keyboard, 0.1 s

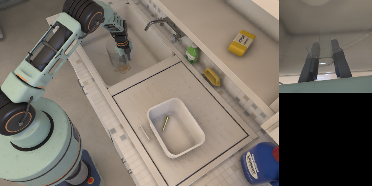R -75 984 797, 14 97 -17, 77 0 63, 22. Camera 1885, 0 86 51, 100 0 0

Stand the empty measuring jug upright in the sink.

> a1 f20 i1 x22
